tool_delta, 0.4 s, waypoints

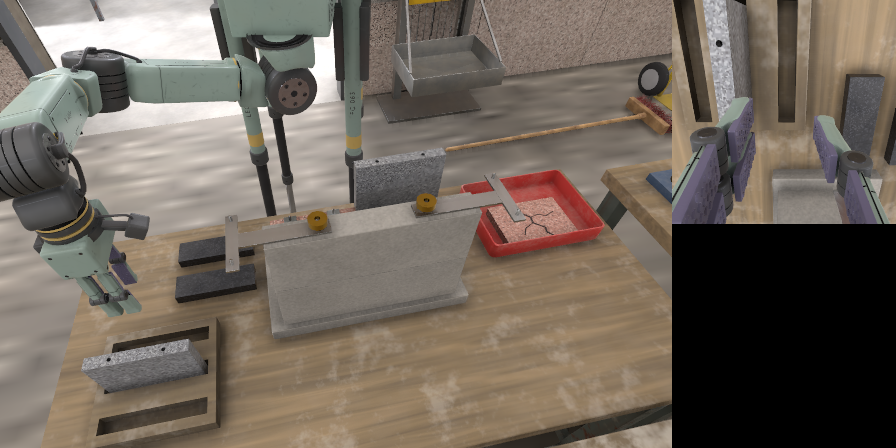R -334 503 322, 1 100 0, -18 0 98, 42. Base. Camera 711, -3 75 66, 100 4 0

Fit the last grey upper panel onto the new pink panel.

R509441549501501500500 B500500500
